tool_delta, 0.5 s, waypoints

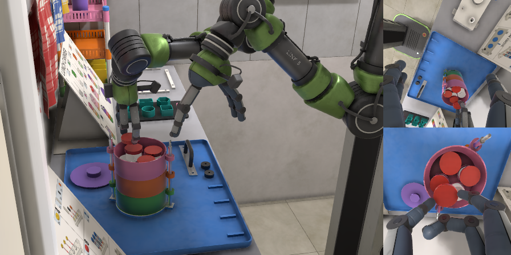R -145 562 1074, 2 100 -2, 36 -3 -93, 15, tips 0 -30 146, 12 27 148, -12 -22 98. L 42 455 928, 0 100 0, -84 0 -54, 126, tips 0 79 143, 12 -78 144, -12 -79 144. Base. Camera 761, 1 45 89, 100 -2 0

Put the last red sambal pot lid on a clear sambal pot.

R483528530500499502497t500502500i500497499m500500500 L500500500t500500500i500499500m500500500
